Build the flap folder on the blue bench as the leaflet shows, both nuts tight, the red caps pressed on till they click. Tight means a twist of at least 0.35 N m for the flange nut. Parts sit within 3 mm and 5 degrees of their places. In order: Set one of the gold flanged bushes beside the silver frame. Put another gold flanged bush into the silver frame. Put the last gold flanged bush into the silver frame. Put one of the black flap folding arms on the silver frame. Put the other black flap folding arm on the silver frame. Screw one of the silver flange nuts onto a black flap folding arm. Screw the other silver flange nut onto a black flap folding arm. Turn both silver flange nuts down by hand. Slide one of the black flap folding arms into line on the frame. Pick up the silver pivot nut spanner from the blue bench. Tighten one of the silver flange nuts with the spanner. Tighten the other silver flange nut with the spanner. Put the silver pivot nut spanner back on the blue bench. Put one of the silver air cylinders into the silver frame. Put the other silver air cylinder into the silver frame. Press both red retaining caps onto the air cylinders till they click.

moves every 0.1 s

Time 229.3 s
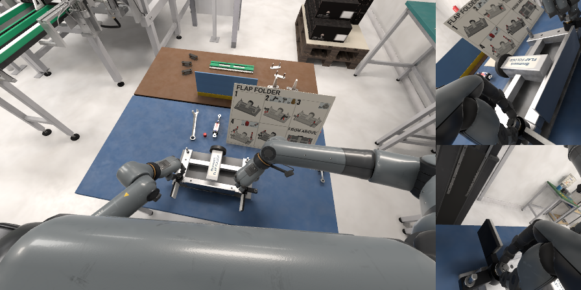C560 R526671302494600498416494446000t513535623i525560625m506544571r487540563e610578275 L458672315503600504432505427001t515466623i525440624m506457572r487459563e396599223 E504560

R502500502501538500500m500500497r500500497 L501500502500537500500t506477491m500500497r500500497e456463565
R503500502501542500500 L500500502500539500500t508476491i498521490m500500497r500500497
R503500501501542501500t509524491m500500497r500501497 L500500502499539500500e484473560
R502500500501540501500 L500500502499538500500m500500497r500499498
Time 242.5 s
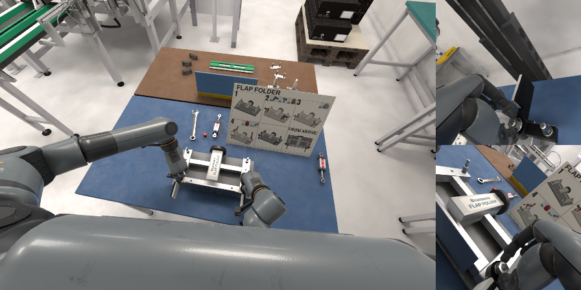C560 R527671302499600506485493599004t514532623i525562624m506545563r487542557e571608196 L459672315503600496453505588005t514468623i525438625m506455563r487458556e396585284 E504560

Rt500498500 Lt500504499i500497499
Li500497499
Lt501502500i500499500m500501503r500501503
Lt502501501i500499501m500501507r500501505
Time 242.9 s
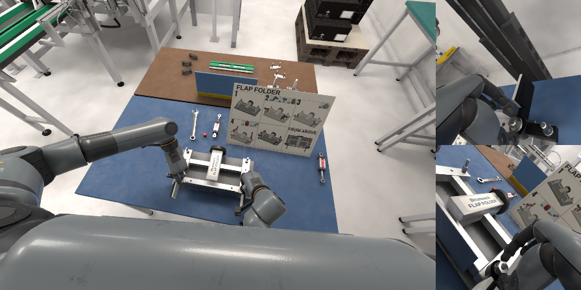C560 R527671302499600506485493599007t514530623i525564625m506545563r487542557e571608196 L459672315503600496452505588010t514472622i525435624m506455563r487458557e396585284 E504560

R500500500500495500500 L500500500500496500500m500502507r500500506
R499500501500475500500 L500500500500477500500m500500506r500501506
R499500502500457501500t500499500m500499502r500499502e587485553 L499500500500459500500t501500500m500500505r500501505
R500499503500450501500t501498500m500500506r500499505 L498500500500452500500
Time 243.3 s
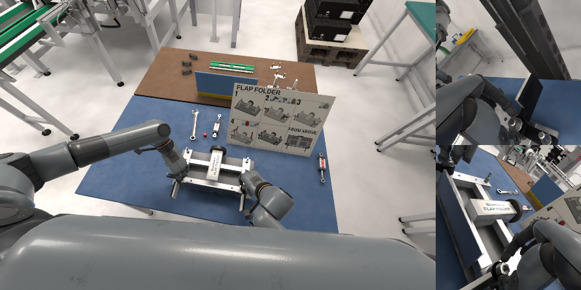C560 R527671302497600506453493588008t514529623i525564625m506545564r487542558e591606207 L459672315504600497427505569010t516472623i525435625m506457573r487460565e392584278 E504560

R500499502500450501500t502498500m500500506r500499505 L498500501500453500500e475486467
R500500502499455500500m500500504 L498500501500457500500
R501500502499459500500t501500500e535456581 L497500500501460500500r500500501
R501499501499460500500i500501500m500499503r500500502e519459575 L497501499501461500500
